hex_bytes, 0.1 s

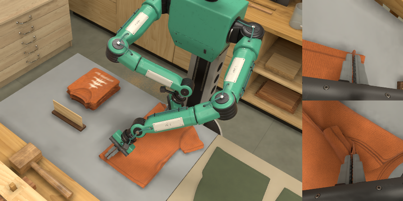R 166 1250 1120, -39 92 -4, -8 1 100, 3. L -97 1268 872, -63 75 -21, -72 -46 52, 4. Base. Camera 1304, 6 72 70, 100 -8 0

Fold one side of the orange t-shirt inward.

87A8467C08227AC757FFF800800800800800800F30800800800
